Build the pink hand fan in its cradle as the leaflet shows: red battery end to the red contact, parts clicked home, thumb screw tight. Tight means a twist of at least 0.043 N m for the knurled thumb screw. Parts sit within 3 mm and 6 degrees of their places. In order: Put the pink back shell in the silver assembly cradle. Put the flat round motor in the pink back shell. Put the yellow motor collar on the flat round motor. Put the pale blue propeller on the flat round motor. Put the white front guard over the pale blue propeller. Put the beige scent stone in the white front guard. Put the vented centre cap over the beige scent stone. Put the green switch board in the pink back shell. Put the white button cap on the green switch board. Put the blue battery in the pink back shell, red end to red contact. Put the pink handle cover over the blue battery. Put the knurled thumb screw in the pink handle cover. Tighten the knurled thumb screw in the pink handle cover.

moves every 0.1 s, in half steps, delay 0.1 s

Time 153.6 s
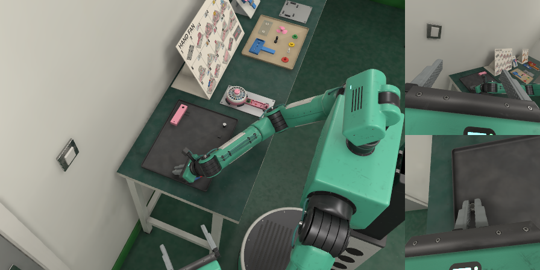C557 R477876451434570527537500593010e587841493 L492761340459506591590487542110e560839288

R508414508e489486513
R518402520
R538420544
R561452567500502500500
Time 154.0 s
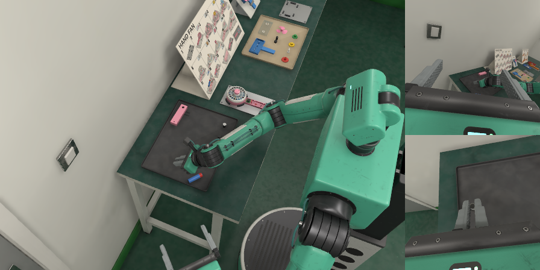C557 R480858453433570526536500593010e586838497 L492761340459506591590487542110e560839288

R573478582
R578492585
R579498589e589494570
R579502587
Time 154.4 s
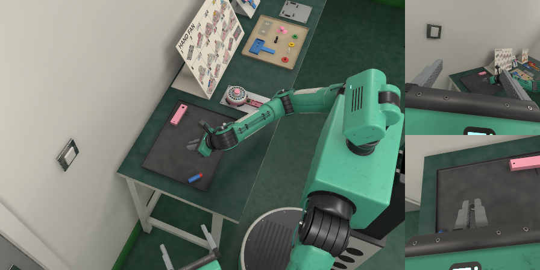C557 R495854470434570527537500593010e598837512 L492761340459506591590487542110e560839288

R578502585500502500500
R579500587
R576498585
R579500587
